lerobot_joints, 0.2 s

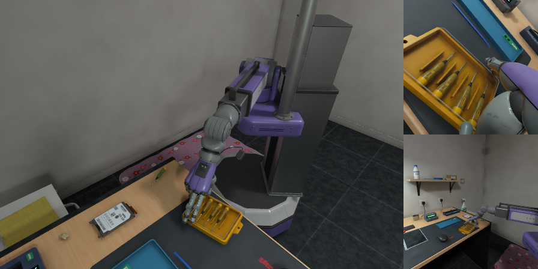R joints -68 92 72 -3 -59 6, 288 608 11, -3 -5 -100, 46 89 -6, 93, tips 17 23 105, 27 141 92, 3 144 104, -9 31 78, -19 32 70. Torso joints 445. Camera 282 1109 625, 3 -81 -58, -100 -4 1
{"j1.pos": -68.0, "j2.pos": 92.2, "j3.pos": 71.6, "j4.pos": -3.2, "j5.pos": -58.7, "j6.pos": 6.1, "grip.pos": 100, "thumb_x.pos": 17.1, "thumb_y.pos": 23.3, "thumb_z.pos": 104.7, "index_x.pos": 26.8, "index_y.pos": 140.8, "index_z.pos": 91.6, "middle_x.pos": 3.4, "middle_y.pos": 143.5, "middle_z.pos": 104.1, "ring_x.pos": -8.7, "ring_y.pos": 31.2, "ring_z.pos": 77.9, "little_x.pos": -18.6, "little_y.pos": 32.0, "little_z.pos": 70.4, "t1.pos": 444.8}

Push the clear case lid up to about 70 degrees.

{"j1.pos": -67.7, "j2.pos": 92.2, "j3.pos": 82.8, "j4.pos": -2.4, "j5.pos": -62.3, "j6.pos": 5.6, "grip.pos": 96, "thumb_x.pos": 16.9, "thumb_y.pos": 23.3, "thumb_z.pos": 103.6, "index_x.pos": 26.8, "index_y.pos": 141.1, "index_z.pos": 91.5, "middle_x.pos": 3.8, "middle_y.pos": 130.9, "middle_z.pos": 114.6, "ring_x.pos": -8.8, "ring_y.pos": 31.1, "ring_z.pos": 77.5, "little_x.pos": -18.2, "little_y.pos": 32.2, "little_z.pos": 71.0, "t1.pos": 444.5}
